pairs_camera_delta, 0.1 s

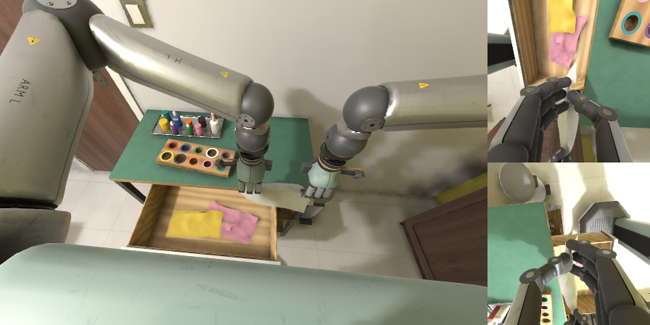R 208 83 569, -1 56 83, -10 82 -56, 1, tips 0 -7 143, 23 5 145, 0 12 147, -23 5 145. L 22 70 580, 1 56 83, 10 -82 56, 0, tips 0 7 144, 23 -5 145, 0 -11 147, -23 -5 145. Base. Head 5 56. Camera 1492, 0 -56 -83

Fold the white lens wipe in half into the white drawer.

R: position x=+1 y=-5 z=+3 grip=-1 thumb thumb_x=+0 thumb_y=+4 thumb_z=-1 index index_x=+0 index_y=+0 index_z=+0 middle middle_x=+0 middle_y=-6 middle_z=-2 ring ring_x=+0 ring_y=+0 ring_z=+0 | L: position x=+1 y=-4 z=+2 grip=+1 thumb thumb_x=+0 thumb_y=-5 thumb_z=-2 index index_x=+0 index_y=-1 index_z=+0 middle middle_x=+0 middle_y=+6 middle_z=-2 ring ring_x=+0 ring_y=+0 ring_z=+0 | base forward=+0 left=+0 turn_left=+0.0
